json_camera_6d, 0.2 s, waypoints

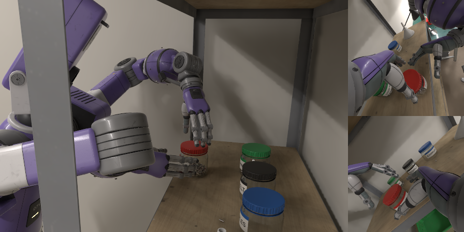R 12 114 818, 68 3 73, 71 19 -67, 96, tips 15 -12 123, 21 106 124, 4 106 125, -13 107 122. L 52 57 847, -2 97 25, -27 -25 93, 96, tips 15 12 123, 21 -106 124, 4 -106 125, -13 -107 122. Camera 386, 2 -97 -26
{"right": {"position": [0.012, 0.114, 0.818], "rotation": [0.159, -0.981, -0.108, 0.713, 0.189, -0.675], "gripper": 0.096, "thumb": [0.015, -0.012, 0.123], "index": [0.021, 0.106, 0.124], "middle": [0.004, 0.106, 0.125], "ring": [-0.013, 0.107, 0.122]}, "left": {"position": [0.052, 0.057, 0.847], "rotation": [-0.963, 0.054, -0.266, -0.271, -0.248, 0.930], "gripper": 0.096, "thumb": [0.015, 0.012, 0.123], "index": [0.021, -0.106, 0.124], "middle": [0.004, -0.106, 0.125], "ring": [-0.013, -0.107, 0.122]}}

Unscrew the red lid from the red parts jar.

{"right": {"position": [0.033, 0.121, 0.841], "rotation": [0.160, -0.981, -0.107, 0.713, 0.190, -0.675], "gripper": 0.096, "thumb": [0.015, -0.012, 0.123], "index": [0.021, 0.106, 0.124], "middle": [0.004, 0.106, 0.125], "ring": [-0.013, 0.107, 0.122]}, "left": {"position": [0.053, 0.077, 0.853], "rotation": [-0.962, 0.053, -0.266, -0.271, -0.249, 0.930], "gripper": 0.096, "thumb": [0.015, 0.012, 0.123], "index": [0.021, -0.106, 0.124], "middle": [0.004, -0.106, 0.125], "ring": [-0.013, -0.107, 0.122]}}
